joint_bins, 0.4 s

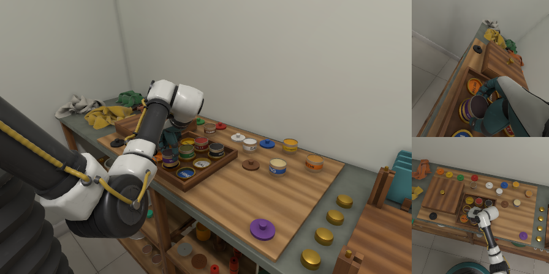R joints 16 17 100 44 -87 -41, 484 -240 73, 0 1 -100, 66 75 0, 43, tips 15 17 124, 24 76 126, 6 75 125, -10 42 56, -22 42 51. Torso joints 400. Base. Camera -118 -500 456, 87 20 -45, 21 -98 -3

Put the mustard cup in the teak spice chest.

126 126 122 126 134 123 75 128 128 128 128 128 128 128 128 128 128 128 128 128 128 128 128 128 128 128
